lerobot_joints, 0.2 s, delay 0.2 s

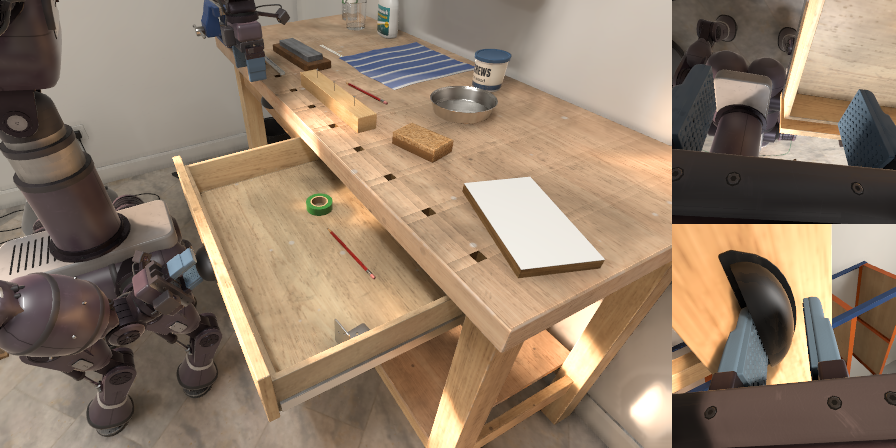R joints -24 47 -34 89 -130 -83 -107, 258 -423 47, 89 0 45, -45 0 89, 29. L joints 87 26 -74 100 -100 89 -89, 509 -77 261, 0 0 -100, 0 -100 0, 94. Torso joints 230. Camera 264 -1020 587, 33 69 -65, 89 -45 -2
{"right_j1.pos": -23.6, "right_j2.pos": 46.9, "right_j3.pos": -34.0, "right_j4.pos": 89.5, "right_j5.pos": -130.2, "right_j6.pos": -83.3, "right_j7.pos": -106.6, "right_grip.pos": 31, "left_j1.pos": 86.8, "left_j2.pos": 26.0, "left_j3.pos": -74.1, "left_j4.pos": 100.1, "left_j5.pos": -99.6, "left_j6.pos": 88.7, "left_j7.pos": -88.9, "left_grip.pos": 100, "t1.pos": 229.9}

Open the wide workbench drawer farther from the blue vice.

{"right_j1.pos": -25.9, "right_j2.pos": 47.3, "right_j3.pos": -35.6, "right_j4.pos": 88.8, "right_j5.pos": -130.2, "right_j6.pos": -85.8, "right_j7.pos": -105.8, "right_grip.pos": 1, "left_j1.pos": 86.9, "left_j2.pos": 25.8, "left_j3.pos": -74.1, "left_j4.pos": 100.0, "left_j5.pos": -99.6, "left_j6.pos": 88.9, "left_j7.pos": -88.8, "left_grip.pos": 100, "t1.pos": 229.4}
